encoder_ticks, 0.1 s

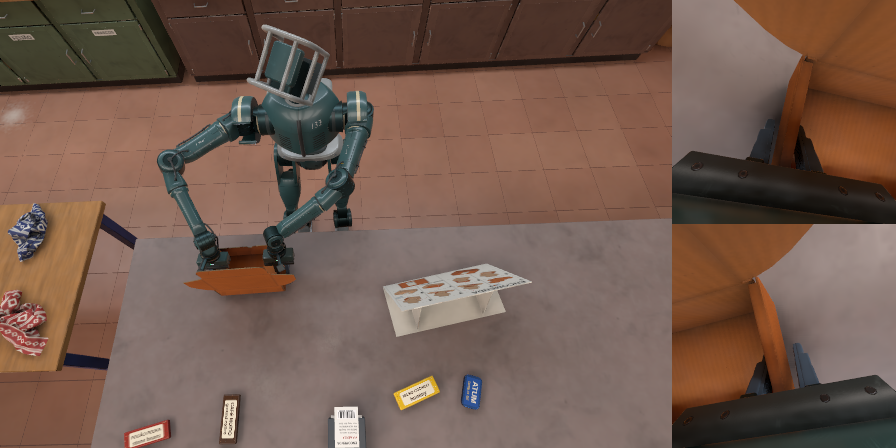R joints 101 51 -122 83 -91 51 32, 582 -343 27, 33 0 -94, 2 -100 1, 26. L joints 92 -13 -113 50 -92 66 69, 575 -97 27, 33 2 -94, 4 -100 0, 26. Torso joints 424. Base. Camera 1012 161 1414, -42 -3 -91, 2 100 -4
3201,2625,661,2989,1018,2633,2414,26,3094,1900,764,2620,1000,2799,2835,26,424,0,0,2048

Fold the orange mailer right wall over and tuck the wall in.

3214,2637,662,3005,1011,2640,2420,26,3112,1908,764,2651,993,2797,2857,26,424,0,0,2048
